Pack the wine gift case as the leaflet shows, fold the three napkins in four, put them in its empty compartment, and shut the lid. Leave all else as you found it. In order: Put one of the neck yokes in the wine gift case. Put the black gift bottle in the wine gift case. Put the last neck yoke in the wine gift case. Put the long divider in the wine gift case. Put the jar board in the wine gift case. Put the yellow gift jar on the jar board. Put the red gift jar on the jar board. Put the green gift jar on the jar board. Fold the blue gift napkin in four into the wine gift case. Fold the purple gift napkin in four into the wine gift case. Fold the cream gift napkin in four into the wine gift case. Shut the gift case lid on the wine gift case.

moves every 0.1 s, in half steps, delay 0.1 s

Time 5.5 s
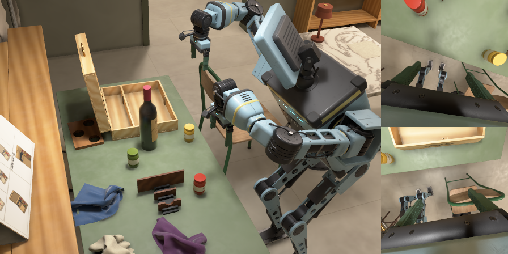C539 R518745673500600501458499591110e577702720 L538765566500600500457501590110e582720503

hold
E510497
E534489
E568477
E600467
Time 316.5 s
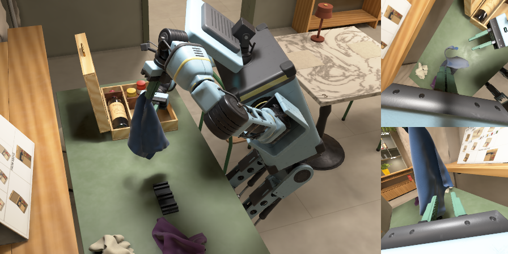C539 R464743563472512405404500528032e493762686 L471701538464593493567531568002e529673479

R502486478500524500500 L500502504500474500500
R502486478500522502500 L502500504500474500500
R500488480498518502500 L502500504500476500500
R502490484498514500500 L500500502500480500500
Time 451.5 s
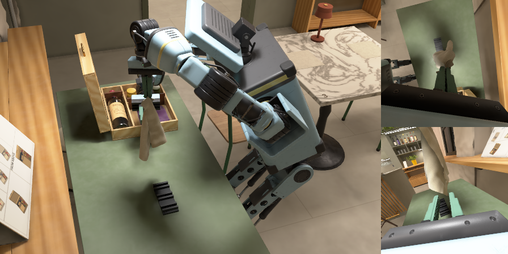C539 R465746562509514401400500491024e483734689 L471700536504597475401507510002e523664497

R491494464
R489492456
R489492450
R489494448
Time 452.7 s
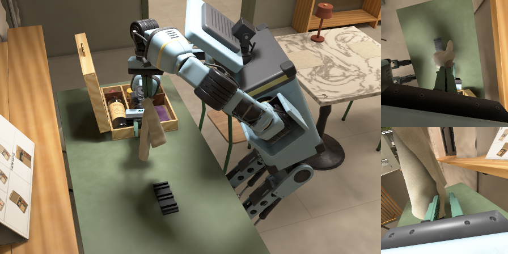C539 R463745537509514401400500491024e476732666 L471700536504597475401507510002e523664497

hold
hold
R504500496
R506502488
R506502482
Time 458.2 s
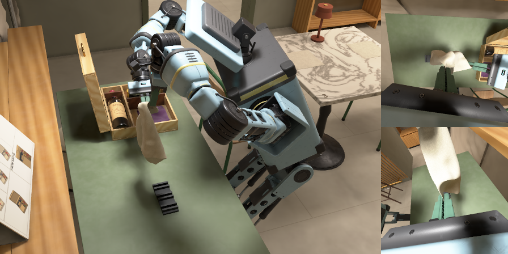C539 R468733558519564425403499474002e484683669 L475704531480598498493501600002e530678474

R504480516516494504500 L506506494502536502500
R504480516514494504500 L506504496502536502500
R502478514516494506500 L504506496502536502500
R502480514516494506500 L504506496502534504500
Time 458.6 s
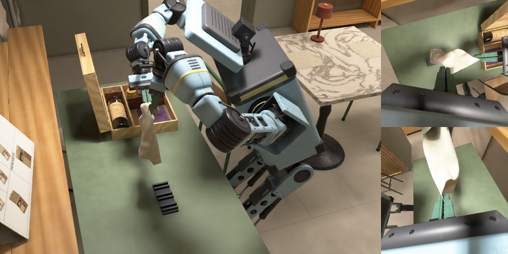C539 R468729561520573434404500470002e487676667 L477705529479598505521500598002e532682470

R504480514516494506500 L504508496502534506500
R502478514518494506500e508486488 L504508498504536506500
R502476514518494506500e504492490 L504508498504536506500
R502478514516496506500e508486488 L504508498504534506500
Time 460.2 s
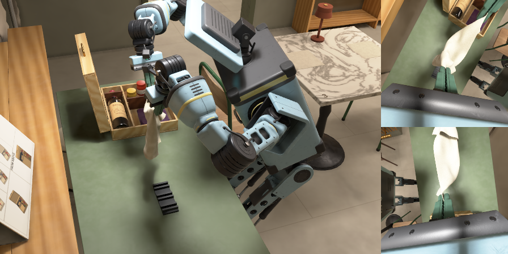C539 R470714569515593466408500460002e491670658 L479710528480594528582500558002e535694461

hold
hold
hold
hold
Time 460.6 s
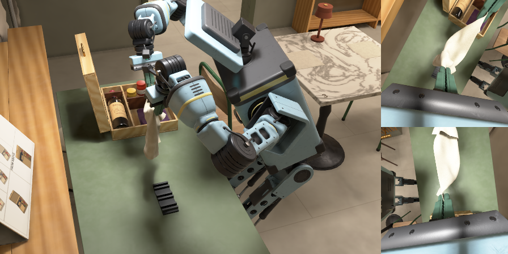C539 R470714569515593466408500461002e491670659 L479710528480594528582500558002e535694461

hold
hold
L500500498500500500510
L502500496500500500520
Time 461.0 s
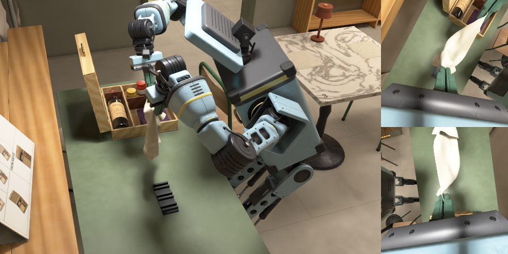C539 R470714569515593466408500461002e491670659 L479710528480594528582500558003e535694461

L502500494
L502500492
R500496500 L504500490504504502500
R500492500502498502500 L506500488510510506500
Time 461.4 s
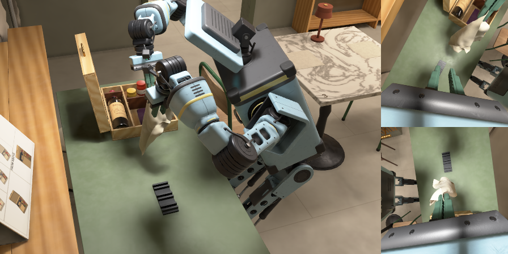C539 R470714569515593466408500461002e491670659 L480710527480594528582500558022e537695460

R502488500506498504500 L506504484516516510500
R502486502508498504500e500498488 L508510480520518514503
R502486502508498504500e498502488 L508514484522518514500
R502488502508498504500e498500486 L506518492524518514500
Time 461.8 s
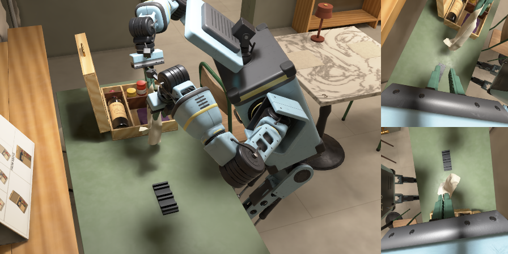C539 R470711569513595470409500459002e491669656 L481711523477587543588500547025e545702454

R502488502508498504500e500498484 L504526496528514512500
R502488498508498504500e500498482 L504534496528510512500
R504490496510498504500 L502544496530508512500
R506490494510498504500 L502548498530508514500
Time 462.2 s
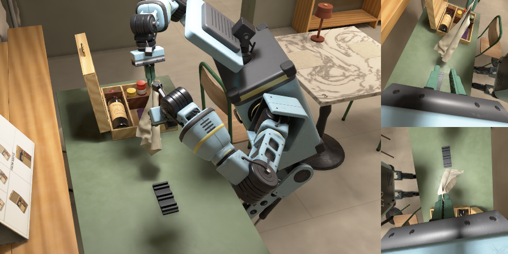C539 R471708569511597477409500458002e491668652 L482718522475574562592500538025e555712448

R504492494508498504500 L502554500530508514500
R502492494508498504500 L502554502530506512500
R502494496506500504500 L500556506530504512500
R502494496504500502500 L500558510530504512500
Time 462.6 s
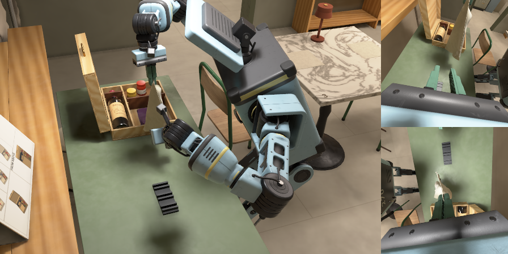C539 R472707568508598483410500457002e493667648 L483730523472555579594500533025e566719446

R502496498504500502500 L498560516530504512500
R500496498504500502500 L496566520530504510500
R500496496504500502500 L496562518528502510500
L496554516524502508500
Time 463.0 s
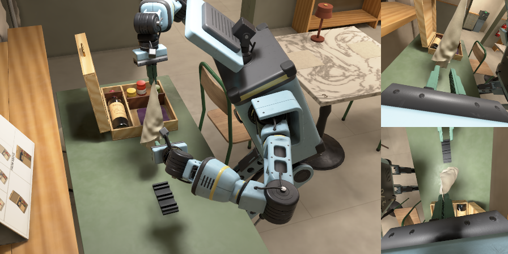C539 R472706567507599486410500457002e494666646 L482743526471533590595499531025e569725446

R502498498502500500500 L498542514516502506500
R500498500502500500500 L498528512510502506500e488508502
L498516508506500504500
hold
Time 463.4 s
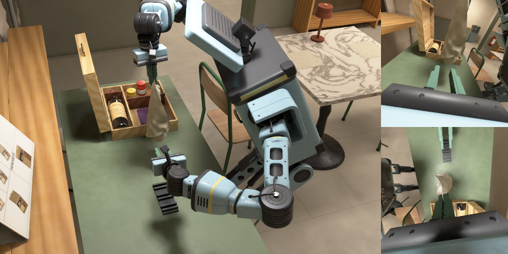C539 R472705567506599488410500457002e494666645 L482751529471521593595500530025e567728446

hold
hold
hold
hold
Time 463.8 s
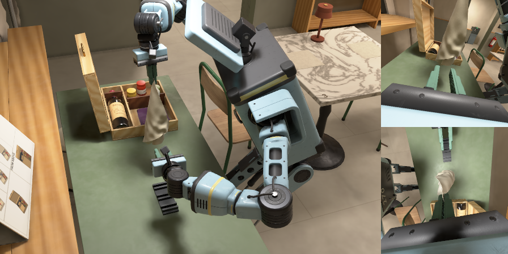C539 R472705567506599488410500457002e494666645 L482752529471521593595500530025e567728446

hold
hold
hold
hold
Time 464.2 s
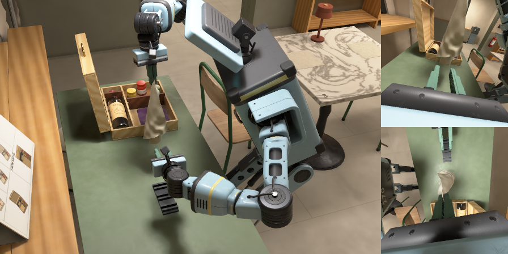C539 R472705567506599488410500457002e494666645 L482752529471521593595500530025e567728446

hold
hold
hold
hold
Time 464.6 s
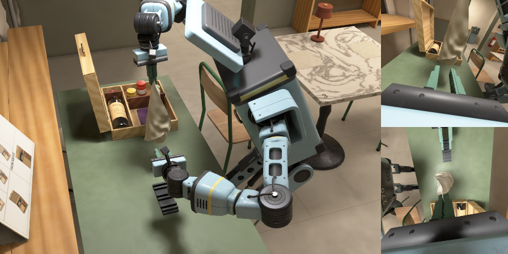C539 R472705567506599488410500457002e494666645 L482752529471521593595500530025e567728446

hold
hold
hold
hold
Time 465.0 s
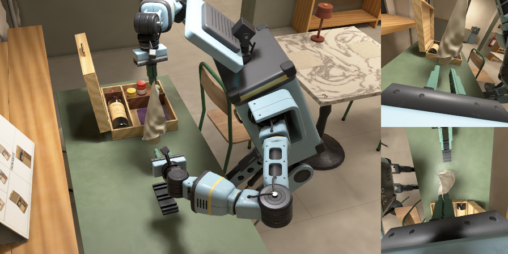C539 R472705567506599488410500457002e494666645 L482752529471521593595500530025e567728446

hold
hold
hold
hold
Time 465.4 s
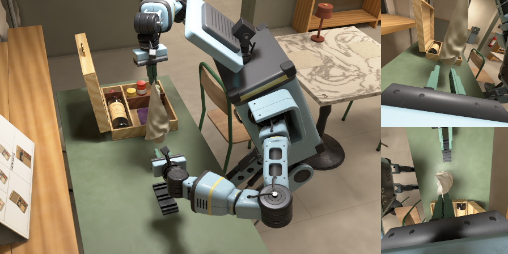C539 R472705567506599488410500457002e494666645 L482752529471521593595500530025e567728446

hold
hold
hold
hold
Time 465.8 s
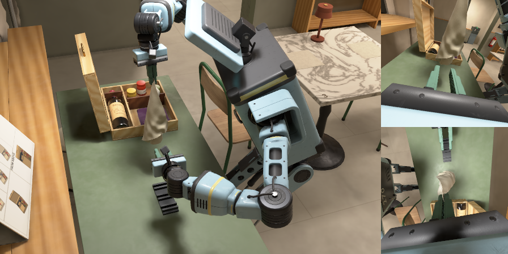C539 R472705567506599488410500457002e494666645 L482752529471521593595500530025e567728446

hold
hold
hold
hold
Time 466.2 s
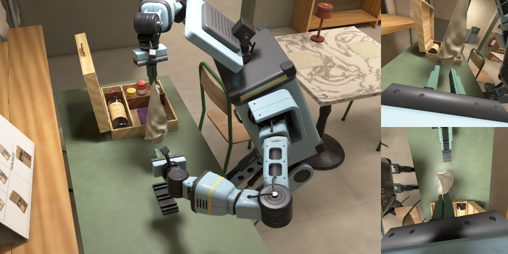C539 R472705567506599488410500457002e494666645 L482752529471521593595500530025e567728446

hold
hold
hold
hold
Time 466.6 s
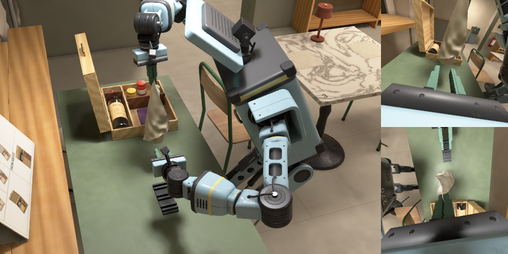C539 R472705567506599488410500457002e494666645 L482752529471521593595500530025e567728446

hold
hold
hold
hold
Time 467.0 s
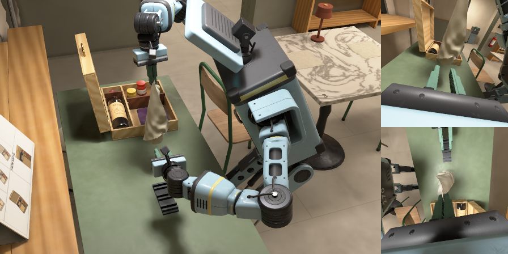C539 R472705567506599488410500457002e494666645 L482752529471521593595500530025e567728446

hold
hold
hold
hold
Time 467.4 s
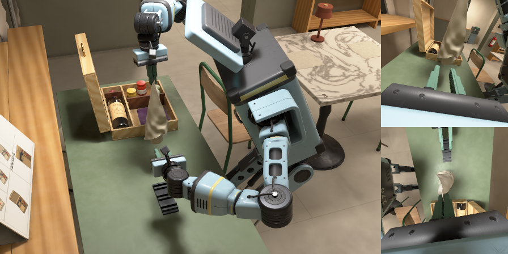C539 R472705567506599488410500457002e494666645 L482752529471521593595500530025e567728446

hold
hold
hold
hold
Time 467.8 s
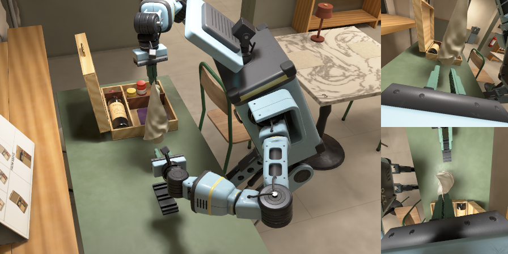C539 R472705567506599488410500457002e494666645 L482752529471521593595500530025e567728446

hold
hold
hold
hold
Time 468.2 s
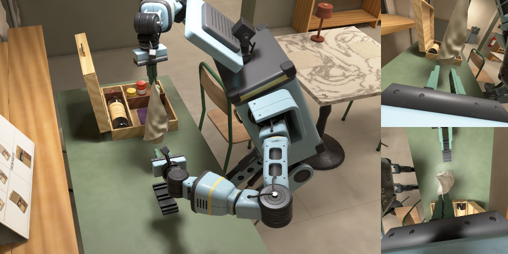C539 R472705567506599488410500457002e494666645 L482752529471521593595500530025e567728446

hold
hold
hold
hold
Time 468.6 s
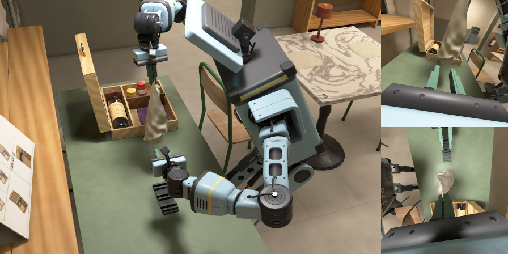C539 R472705567506599488410500457002e494666645 L482752529471521593595500530025e567728446

hold
hold
hold
hold
